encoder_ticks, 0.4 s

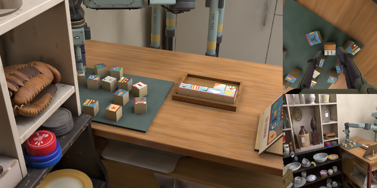R joints -22 108 89 89 72 91 -7, 727 -222 79, 0 0 -100, -87 -50 -1, 46. Torso joints 580. Base. Camera 1742 383 657, -80 -30 -52, -34 94 -1
1797,3276,3065,3064,2872,3082,1963,46,580,0,0,2048

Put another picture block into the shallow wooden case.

1793,3259,3079,3079,2886,3061,1953,46,580,0,0,2048
